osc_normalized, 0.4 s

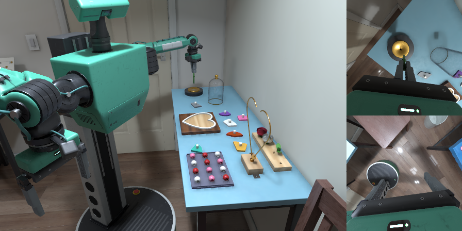R 343 -463 285, 0 0 -100, 0 -100 0, 110. L 69 787 173, 3 7 -100, 92 -38 0, 7. Base. Camera 760 -679 654, -46 77 -45, 87 49 -5

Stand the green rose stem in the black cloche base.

[0.000, 0.000, 0.000, 0.000, 0.000, 0.000, -1.00, -0.100, 0.110, -0.139, 0.000, 0.000, 0.000, 0.88, 0.000, 0.000, 0.000]
